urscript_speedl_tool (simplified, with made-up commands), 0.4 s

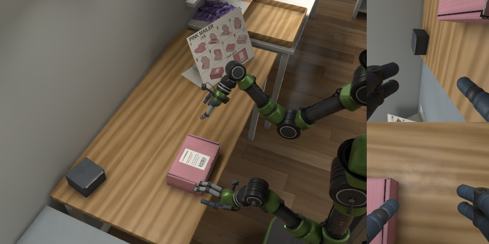R 101 1199 1148, -41 89 20, 29 -7 95, 70, tips 0 -44 146, 12 42 147, -12 44 146. L 70 1225 729, -88 31 35, 29 95 -12, 69, tips 0 44 145, 12 -42 147, -12 -43 147. Base. Camera 2156, 0 75 67, 100 0 0

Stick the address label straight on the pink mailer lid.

right: speedl(in_tool([-0.003, 0.028, -0.006, -0.01, 0.04, -0.01]), a=5)
right: rq_move(113)
right: set_thumb([0.000, 0.000, 0.000])
right: set_index([0.000, 0.000, 0.000])
right: set_middle([0.000, 0.000, 0.000])
left: speedl(in_tool([0.000, 0.000, 0.000, 0.00, 0.00, 0.00]), a=5)
left: rq_move(114)
left: set_thumb([0.000, 0.000, 0.000])
left: set_index([0.000, 0.000, 0.000])
left: set_middle([0.000, 0.000, 0.000])
set_base([0.000, 0.000, 0.000])
